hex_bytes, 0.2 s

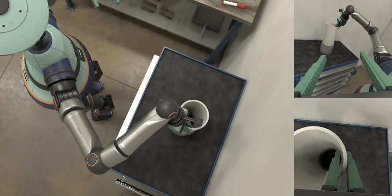R 168 928 47, 44 87 -23, -42 -3 -91, 12. L -150 838 526, 43 16 -89, -78 -43 -45, 80. Camera 2145, 1 98 18, 100 -1 0

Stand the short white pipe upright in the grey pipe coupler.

8347E681E8D18166AEFFF800800801800800800000
